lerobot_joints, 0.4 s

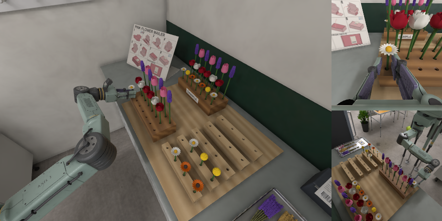R joints -4 103 -96 95 -147 94 99, 793 422 105, 94 1 -34, 1 -100 0, 24. Torso joints 591. Base. Camera 670 -238 645, 31 60 -74, 88 -48 -2
{"j1.pos": -4.2, "j2.pos": 102.6, "j3.pos": -96.1, "j4.pos": 94.8, "j5.pos": -147.4, "j6.pos": 94.3, "j7.pos": 99.1, "grip.pos": 20, "t1.pos": 591.3, "forward.pos": 0.0, "left.pos": 0.0, "turn_left.pos": 0.0}

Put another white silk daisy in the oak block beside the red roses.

{"j1.pos": -4.5, "j2.pos": 106.9, "j3.pos": -97.3, "j4.pos": 99.9, "j5.pos": -142.8, "j6.pos": 97.4, "j7.pos": 103.3, "grip.pos": 20, "t1.pos": 591.8, "forward.pos": 0.1, "left.pos": 0.0, "turn_left.pos": 0.0}
